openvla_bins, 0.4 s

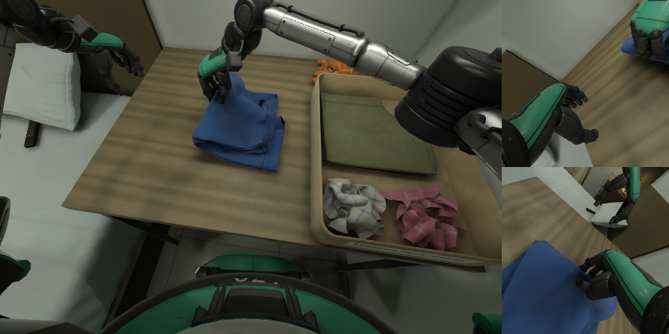R -84 -190 534, 6 46 89, -98 -16 15, 2, tips 23 41 123, 30 57 126, 3 57 125, -13 53 123, -27 53 110. L -312 -221 499, 0 50 87, -30 83 -48, 62, tips 15 -8 125, 21 -85 125, 4 -86 126, -12 -86 122, -27 -88 110. Base. Head 2 52. Camera 1253, -1 -49 -87

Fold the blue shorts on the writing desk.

148 118 97 131 118 133 1 128 128 128 128 128 128 128 128 128 128 128 128 128 128 128 128 128 128 128 128 128 166 128 128 128 128 128 128 128 128 128 128 128 128 128 128 128 128 128 128 128 128
